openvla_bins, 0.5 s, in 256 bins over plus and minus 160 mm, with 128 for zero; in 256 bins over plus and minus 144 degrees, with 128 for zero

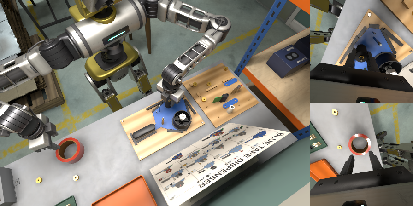R -371 140 679, 3 46 89, -36 -82 44, 44. L 65 -7 847, 1 46 89, 77 56 -30, 31. Base. Camera 1659, -3 -46 -89

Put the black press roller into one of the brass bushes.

128 128 128 128 128 128 102 128 129 129 128 128 128 97 128 128 128
